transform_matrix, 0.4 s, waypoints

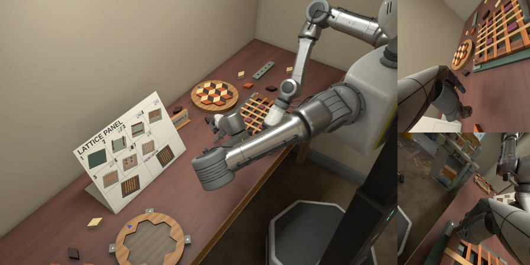R 349 140 859, 6 7 -100, -26 96 5, 0, tips 17 43 134, 25 54 135, 6 61 135, -11 46 63. L 485 335 887, 24 25 -94, -82 58 -5, 21, tips 14 -25 134, 17 -77 136, 7 -47 80, -11 -43 71. Base. Camera -310 999 1966, 57 -41 -71, -60 -80 -2
right matrix: -0.964 -0.257 0.061 0.349 -0.253 0.965 0.068 0.140 -0.077 0.050 -0.996 0.859; gripper: 0.000; thumb: 0.017 0.043 0.134; index: 0.025 0.054 0.135; middle: 0.006 0.061 0.135; ring: -0.011 0.046 0.063
left matrix: -0.527 -0.816 0.238 0.485 -0.779 0.576 0.249 0.335 -0.340 -0.054 -0.939 0.887; gripper: 0.021; thumb: 0.014 -0.025 0.134; index: 0.017 -0.077 0.136; middle: 0.007 -0.047 0.080; ring: -0.011 -0.043 0.071
base: 0.000 0.000 0.000

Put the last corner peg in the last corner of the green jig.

right matrix: -0.964 -0.257 0.061 0.348 -0.253 0.965 0.068 0.141 -0.077 0.050 -0.996 0.852; thumb: 0.014 0.048 0.133; index: 0.025 0.053 0.134; middle: 0.006 0.057 0.133; ring: -0.011 0.046 0.062
